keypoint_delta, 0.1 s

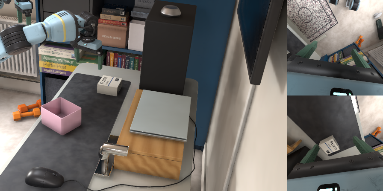R -185 749 1544, 2 99 12, -90 -3 43, 110. L -544 690 1813, 0 100 0, -58 0 81, 110. Camera 1688, 4 50 86, 100 -9 0

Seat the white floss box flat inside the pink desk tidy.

R534523524507497522495499492 L500500500
